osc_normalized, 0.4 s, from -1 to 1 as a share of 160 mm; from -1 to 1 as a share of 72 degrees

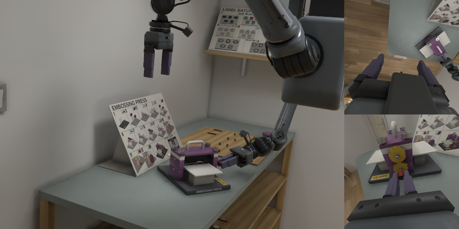R 331 -95 904, 55 79 -27, 82 -58 0, 16. L 432 315 1300, 0 0 -100, 0 -100 0, 94. Base. Camera -181 1391 1459, 44 -87 -23, -88 -47 8

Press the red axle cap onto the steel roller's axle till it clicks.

[0.033, 0.047, 0.000, -0.006, 0.004, 0.000, 1.00, 0.000, 0.000, 0.000, 0.000, 0.000, 0.000, -1.00, 0.000, 0.000, 0.000]
